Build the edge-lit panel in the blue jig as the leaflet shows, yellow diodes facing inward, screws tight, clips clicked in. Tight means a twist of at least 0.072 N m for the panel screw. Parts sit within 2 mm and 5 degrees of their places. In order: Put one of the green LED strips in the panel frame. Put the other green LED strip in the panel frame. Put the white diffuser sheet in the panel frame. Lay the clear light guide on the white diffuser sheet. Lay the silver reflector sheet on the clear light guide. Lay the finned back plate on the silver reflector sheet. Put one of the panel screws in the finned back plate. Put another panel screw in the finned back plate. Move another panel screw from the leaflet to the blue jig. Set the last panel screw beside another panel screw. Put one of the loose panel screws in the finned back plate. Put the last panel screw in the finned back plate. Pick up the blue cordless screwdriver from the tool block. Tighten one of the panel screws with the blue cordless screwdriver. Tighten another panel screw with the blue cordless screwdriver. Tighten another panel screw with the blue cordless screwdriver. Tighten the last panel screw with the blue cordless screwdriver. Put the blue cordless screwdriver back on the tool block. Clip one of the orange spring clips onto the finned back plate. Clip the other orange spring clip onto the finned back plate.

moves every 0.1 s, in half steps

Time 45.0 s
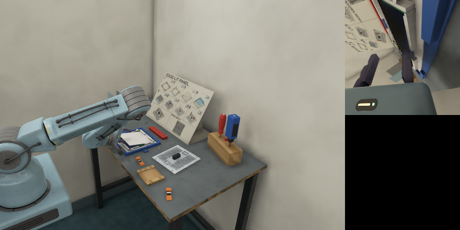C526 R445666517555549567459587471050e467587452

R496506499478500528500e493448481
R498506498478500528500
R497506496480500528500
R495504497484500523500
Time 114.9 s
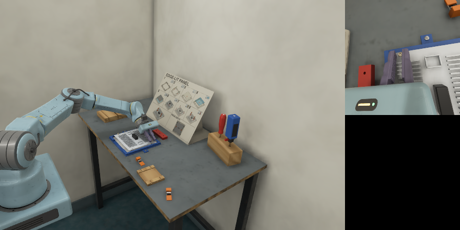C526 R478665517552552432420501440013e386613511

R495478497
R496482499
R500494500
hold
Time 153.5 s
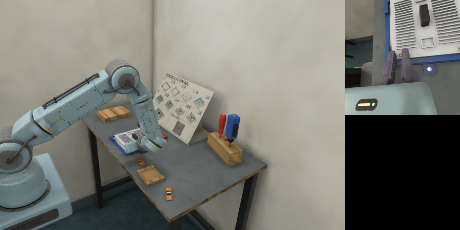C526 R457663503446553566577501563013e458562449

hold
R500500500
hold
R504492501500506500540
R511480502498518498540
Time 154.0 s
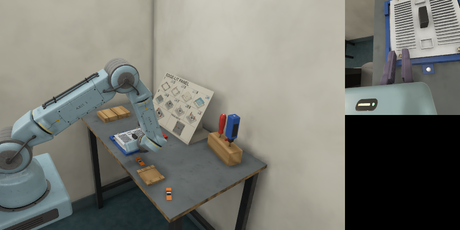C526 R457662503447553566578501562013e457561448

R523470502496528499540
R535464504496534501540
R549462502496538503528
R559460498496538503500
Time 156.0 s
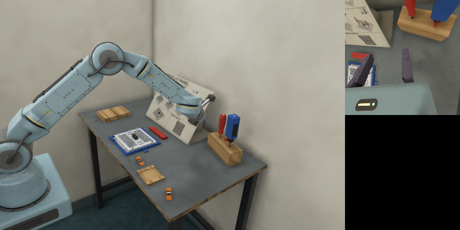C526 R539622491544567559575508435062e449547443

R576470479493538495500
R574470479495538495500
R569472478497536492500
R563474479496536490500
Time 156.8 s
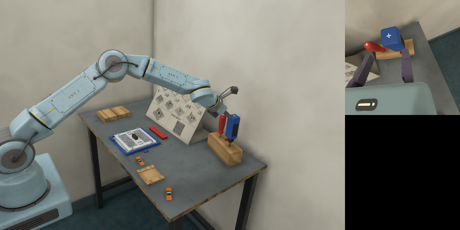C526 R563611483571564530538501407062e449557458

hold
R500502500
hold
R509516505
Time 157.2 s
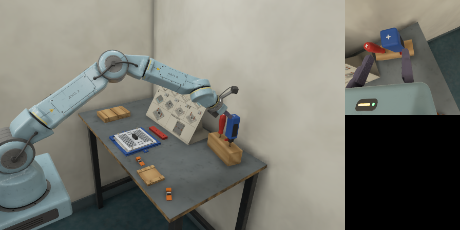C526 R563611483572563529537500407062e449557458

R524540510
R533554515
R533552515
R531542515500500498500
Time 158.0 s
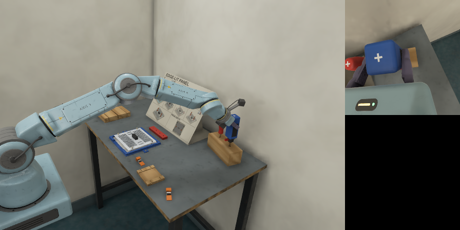C526 R575627490572563529537500407062e460578460

R501504504
R500500502
hold
hold
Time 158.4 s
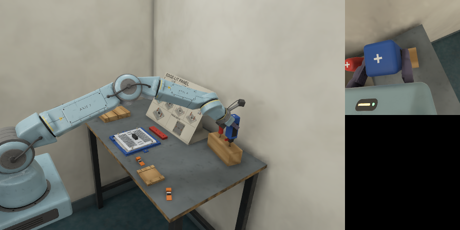C526 R575627490572563529537500407062e460579461

R500500500500500500460
R500500500500500500460
R500500500500500500460
R500500500500500500460
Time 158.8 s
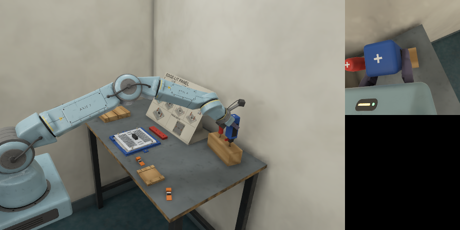C526 R575627490572563529537500407042e460579461

R500500500500500500460
R500500500500500500490
R500494500500500500490
R500474500500500500490
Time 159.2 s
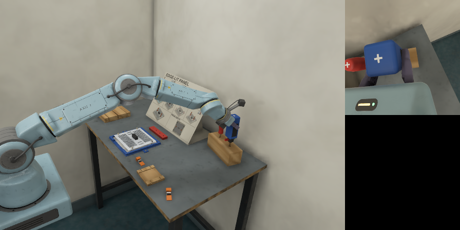C526 R575627490572563529537500407041e460579461

R500450500
R498436498
R498440498
R500438500
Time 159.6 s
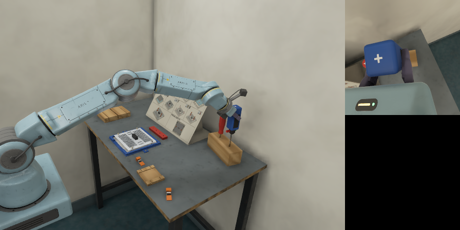C526 R574614490572563529538500407041e458575460

R498442500502498500500
R490454504508496501500
R479464508514494502500
R450464515519492503500
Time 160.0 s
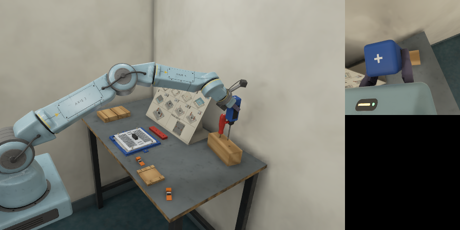C526 R571605491570562536541507409041e457569458

R422466521519490505500
R401470525515488504500
R393482524511488504500
R392490520507490503500
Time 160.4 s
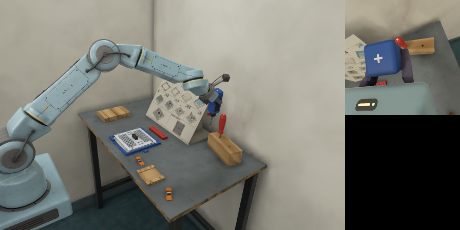C526 R550600496565559548548517414041e443548455

R390494519505492503500
R391498514503494504500e438432468
R393500512500492502500e441440465
R392502508500492502500
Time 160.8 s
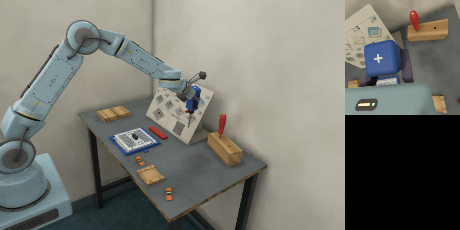C526 R526600499561559552552518417041e429533448

R394504508500494502500
R395508506498494500500
R395510506496494501500
R395512504496494501500
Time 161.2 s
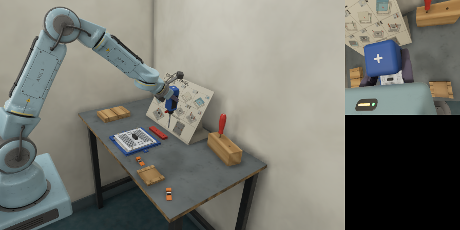C526 R503601500559561553556517419041e416524445

R393514502496494501500
R394518500496494499500
R396522499494496499500
R400526497491496497500
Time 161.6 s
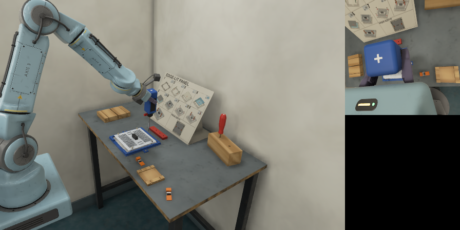C526 R483605500557563554559514421041e400519445

R410526495491496497500
R418536494491496495500
R428548494487496492500
R446550495486496490500
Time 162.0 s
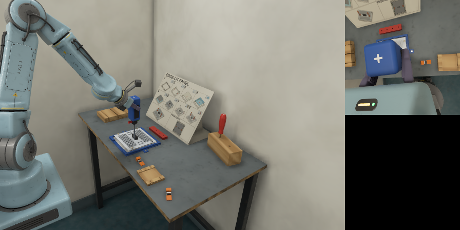C526 R463615499558565550563504422041e387520451

R475536496
R495528497
R502524500
R500520502
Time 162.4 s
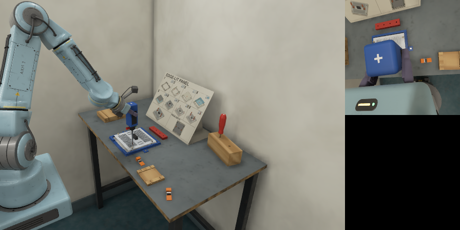C526 R461622498558565549563501422041e384523459

R498508500
hold
hold
hold
R500502500
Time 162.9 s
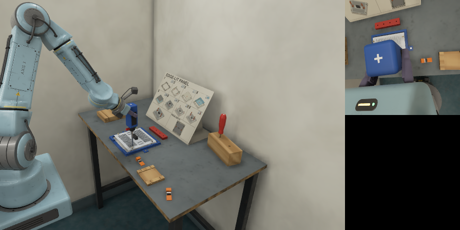C526 R461622498558565549563502422041e385524460

R498504500
R498506500
R500508500
R500510500
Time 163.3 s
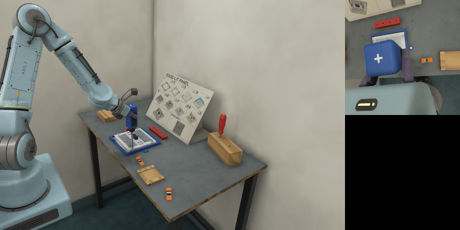C526 R461624498558565549563502422041e385525462

R500510500
hold
R500510502
hold
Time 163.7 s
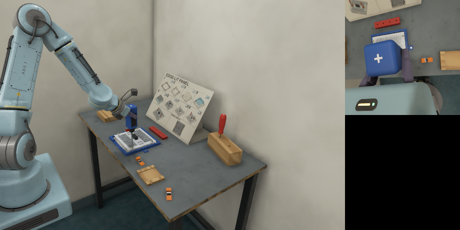C526 R461624498558565549563502422041e385525462

hold
hold
R500510502
hold
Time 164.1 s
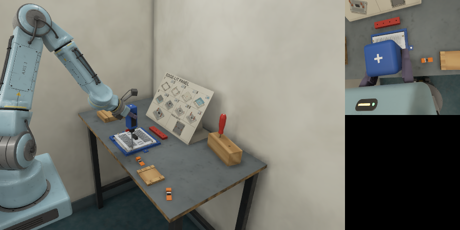C526 R461624498558565549563502422041e385525462

hold
hold
R500510502
hold
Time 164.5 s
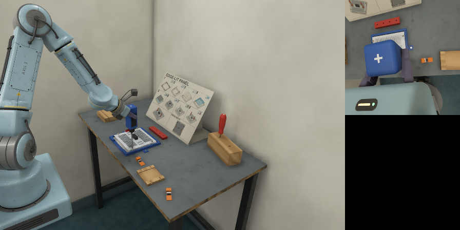C526 R461624498558565549563502422041e385525462

hold
R500510502
hold
hold
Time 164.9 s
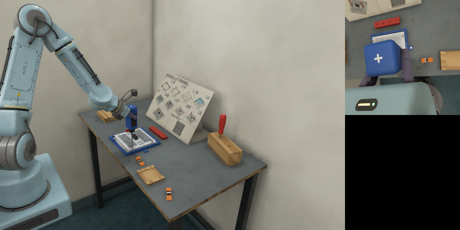C526 R461624498558565549563502422041e385525462

R500510502
hold
hold
hold
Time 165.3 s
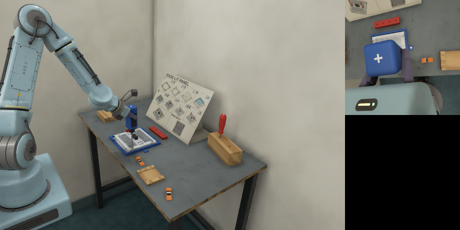C526 R461624498558565549563502422041e385525462

R500510502
hold
hold
R500510502
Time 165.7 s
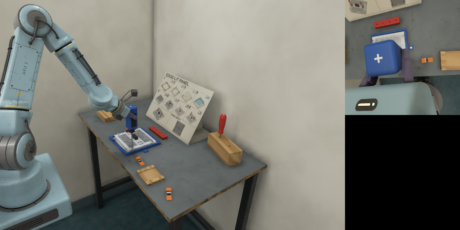C526 R461625498558565549563502422041e385526463

hold
R500510502
hold
hold
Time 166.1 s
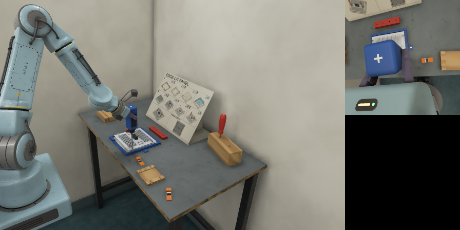C526 R461625498558565549563502422041e385526463

R500510502
hold
R500510502
hold
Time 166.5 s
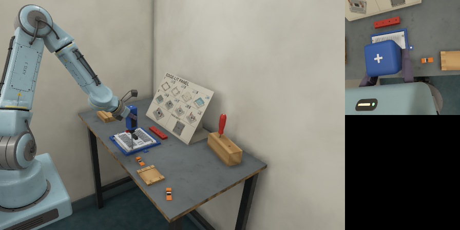C526 R461625498558565549563502423041e386526463

hold
hold
R500512502
hold
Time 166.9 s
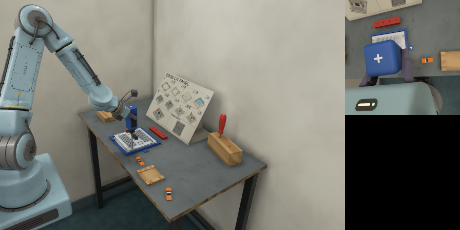C526 R461625498558564550564502423041e386526463

hold
hold
hold
hold
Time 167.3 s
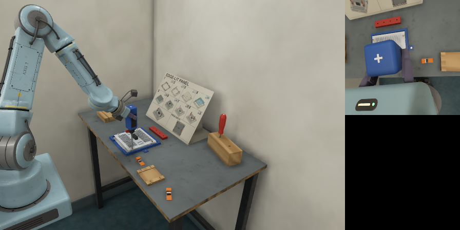C526 R461625498558564551565502424041e386526463

R502508502498504500500
R502504502498502500500
R502500502500498500500
R502496502500496500500
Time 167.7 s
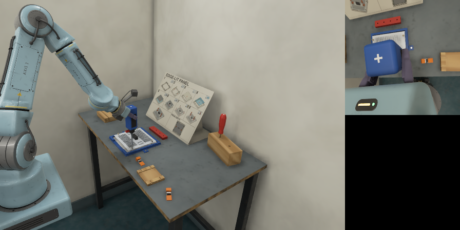C526 R461625498557565551565502424041e386526462

R499484506
R490474514
R468478540
R449490568500502500500
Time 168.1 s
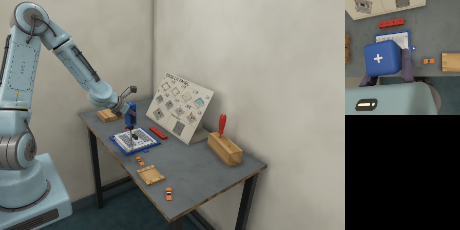C526 R458621502556565551566502425041e383524460

R437496584500504500500
R437496582500504500500
R438496579500504500500
R440498579
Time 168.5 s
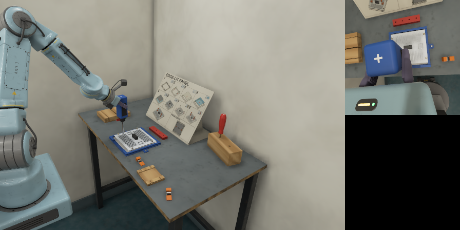C526 R445621520558565549564501423041e367529467

R454504563502502500500
R470510540
R485508519
hold
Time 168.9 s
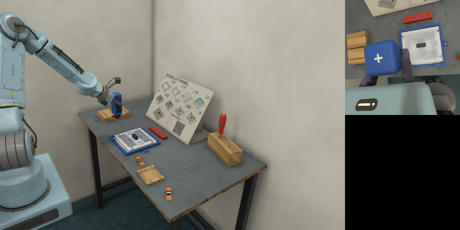C526 R438622530559565549563501422041e359534471

R500500500
hold
hold
R500500500
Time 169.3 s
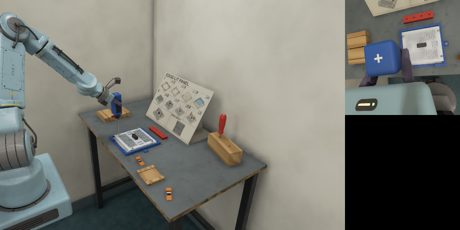C526 R438623530558565549563502423041e359534472

R500502500
R500506500
R500508500
R498510500
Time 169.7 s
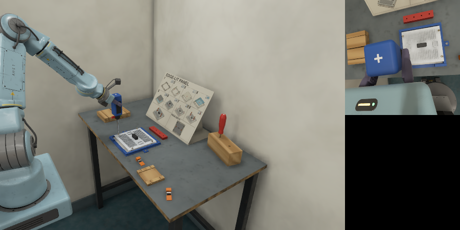C526 R438624530558565549563502423041e359534473

R498510500
R498510500
hold
hold
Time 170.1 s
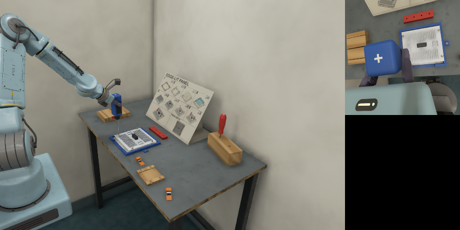C526 R438624530559564549563502423041e359535473

hold
hold
hold
R500510502
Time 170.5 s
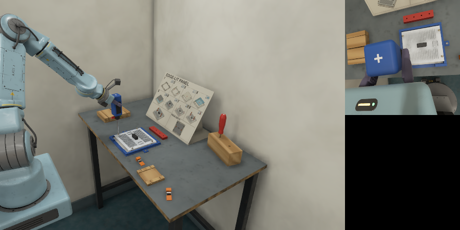C526 R438624530559564549563502423041e359535473

hold
hold
R498510502
hold
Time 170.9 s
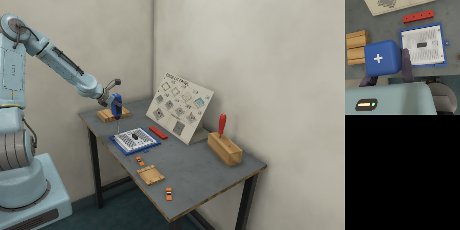C526 R438624530559564549563502422041e359535473

hold
hold
hold
hold
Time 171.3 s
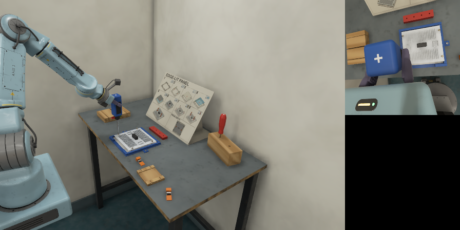C526 R438624530559564549563502423041e359535473

R500510502
hold
hold
R498510502
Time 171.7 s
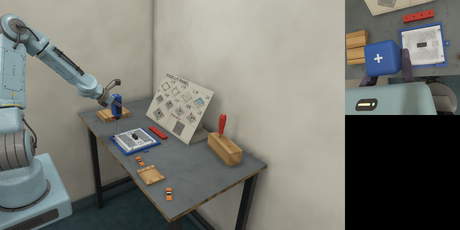C526 R438624530558565549563502423041e359535473

hold
hold
hold
hold
